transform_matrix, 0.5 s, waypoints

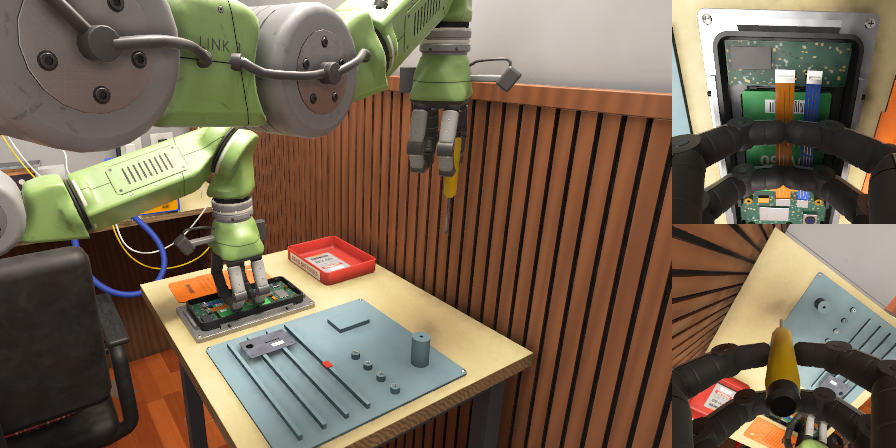R 623 -87 1063, 0 0 -100, -89 -46 0, 11, tips 19 -14 130, 18 13 131, -18 6 130, -18 -6 130. L 453 153 833, 1 0 -100, 14 99 0, 0, tips 18 6 128, 18 -5 128, -18 -6 129, -18 6 129. Base. Camera 115 -478 1218, 61 72 -34, 76 -65 0
right matrix: 0.460 -0.888 0.000 0.623 -0.888 -0.460 -0.001 -0.087 0.001 0.001 -1.000 1.063; gripper: 0.011; thumb: 0.019 -0.014 0.130; index: 0.018 0.013 0.131; middle: -0.018 0.006 0.130; ring: -0.018 -0.006 0.130
left matrix: -0.991 0.137 0.011 0.453 0.137 0.991 0.000 0.153 -0.011 0.001 -1.000 0.833; gripper: 0.000; thumb: 0.018 0.006 0.128; index: 0.018 -0.005 0.128; middle: -0.018 -0.006 0.129; ring: -0.018 0.006 0.129
base: 0.000 0.000 0.000

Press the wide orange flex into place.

right matrix: 0.459 -0.888 -0.002 0.628 -0.888 -0.459 -0.002 -0.086 0.001 0.003 -1.000 1.061; gripper: 0.000; thumb: 0.018 -0.006 0.126; index: 0.023 -0.001 0.123; middle: -0.018 -0.005 0.122; ring: -0.018 0.006 0.122
left matrix: -0.991 0.137 -0.003 0.453 0.137 0.991 -0.001 0.154 0.002 -0.001 -1.000 0.840; thumb: 0.018 0.004 0.129; index: 0.018 0.000 0.127; middle: -0.018 0.001 0.127; ring: -0.018 -0.001 0.127
